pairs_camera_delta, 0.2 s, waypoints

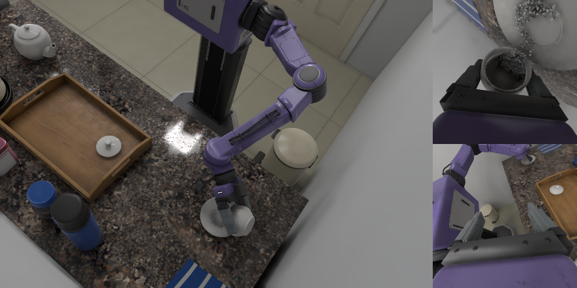R -297 -496 1026, 58 76 29, -69 65 -32, 94. L 68 226 998, 31 95 3, 53 -20 83, 88. Camera 1029, 14 -49 -86

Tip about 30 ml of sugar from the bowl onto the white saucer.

R: position x=-1 y=-1 z=+0 | L: position x=-2 y=-24 z=+13 rotation rx=-0.6 ry=+0.8 rz=-0.5 grip=-10
